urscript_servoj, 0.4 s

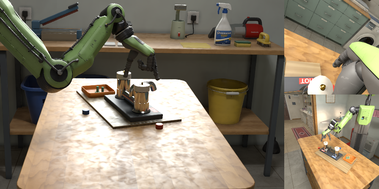R joints 27 28 105 -107 44, 542 -379 157, 0 0 -100, 63 -78 0, 66, tips 16 -10 124, 15 98 126, 6 43 75, -10 40 66. Torso joints 780. Base. Camera -503 -1512 547, 65 70 -28, 74 -67 4
servoj([0.4681, 0.4863, 1.8358, -1.8593, 0.7698])
rq_move(81)
set_thumb([0.016, -0.010, 0.124])
set_index([0.015, 0.098, 0.126])
set_middle([0.006, 0.043, 0.075])
set_ring([-0.010, 0.040, 0.066])
set_torso([0.780])
set_base([0.000, 0.000, 0.0000])

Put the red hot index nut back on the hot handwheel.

servoj([0.5354, 0.5748, 1.7939, -1.9546, 1.0010])
rq_move(150)
set_thumb([0.016, 0.012, 0.125])
set_index([0.015, 0.084, 0.126])
set_base([0.000, 0.000, 0.0001])
